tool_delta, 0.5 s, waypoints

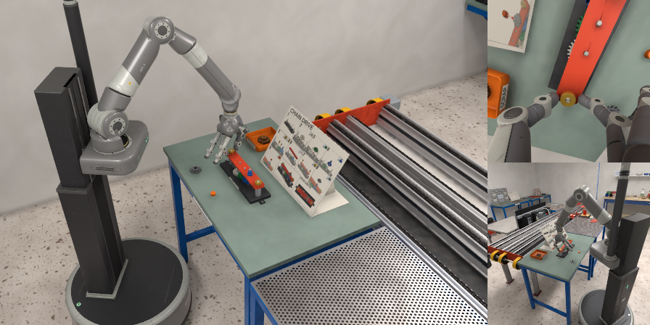R -57 1256 1769, 0 100 0, -70 0 -71, 34, tips 0 -30 176, 30 122 160, 0 28 178, -30 119 162. Base. Camera 1352, 0 60 80, 100 0 0

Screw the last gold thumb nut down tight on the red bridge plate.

R501499500500500374501t500500500i500503497m500500500r500506495 B500500500
